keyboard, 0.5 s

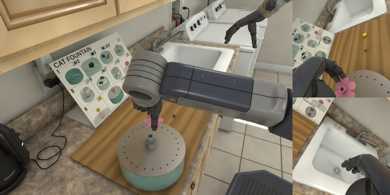R 397 295 796, 0 100 0, -77 0 64, 96, tips 15 -12 123, 21 106 124, 4 106 125, -13 107 122, -28 104 102. L -2 353 391, 0 100 3, 5 3 -100, 45, tips 15 -17 124, 24 -77 126, 6 -77 125, -10 -42 57, -22 -41 52. Base. Camera 1441, -4 58 82, 100 6 0

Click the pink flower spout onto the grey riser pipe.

L> a10 r3 s19 x15
